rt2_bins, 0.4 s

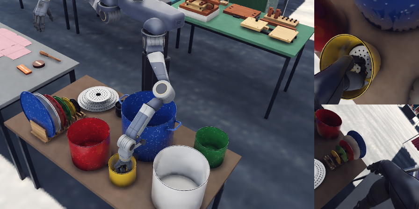R 403 -403 521, -12 -8 -99, 81 57 -14, 96, tips 15 -12 123, 21 106 124, 4 106 125, -13 107 122, -28 104 102. L 448 512 58, 5 56 -83, -3 83 56, 28, tips 23 -76 100, 23 -119 118, 3 -119 123, -10 -38 59, -21 -37 54. Base. Camera 987 1302 1345, -51 -58 -64, -78 63 5

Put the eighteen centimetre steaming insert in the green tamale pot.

0 128 128 128 128 128 128 0 128 128 128 128 128 128 128 128 128 128 128 128 128 128 128 128 124 128 128 128 128 180 128 128 128 128 128 128 128 128 128 128 128 128 128 128 128 128 128 128
